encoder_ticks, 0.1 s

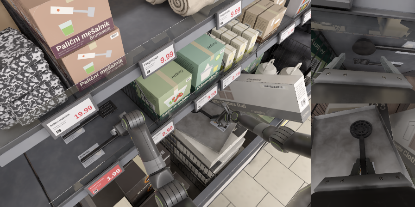R joints 28 19 28 59 -23 130, 645 -385 814, 67 7 -74, 11 -99 0, 17. L joints 59 2 56 1 -79 13, 788 136 1167, 56 0 -83, -1 100 -1, 109. Torso joints 915. Camera 271 322 2039, 47 -34 -81, -65 -76 -6
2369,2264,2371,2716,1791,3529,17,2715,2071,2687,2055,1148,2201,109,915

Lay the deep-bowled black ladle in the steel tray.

2363,2263,2377,2725,1797,3519,50,2706,2069,2672,2054,1175,2195,109,915
